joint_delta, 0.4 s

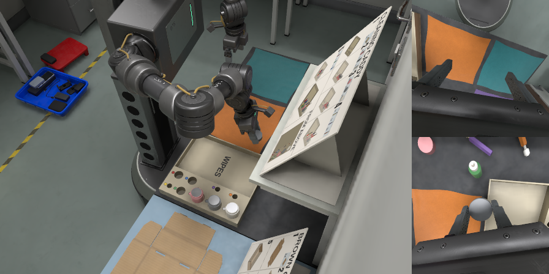R joints 108 33 -111 128 -70 -11 -10, 480 -204 117, 27 6 -96, 21 -98 0, 45. L joints 118 4 -89 134 -72 22 -136, 315 40 214, 0 0 -100, 0 100 0, 110. Torso joints 687. Base. Camera 735 -1026 1253, -29 53 -80, 92 39 -8

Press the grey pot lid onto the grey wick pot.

R527636467538496494459494 L501500501500500502500500 T499
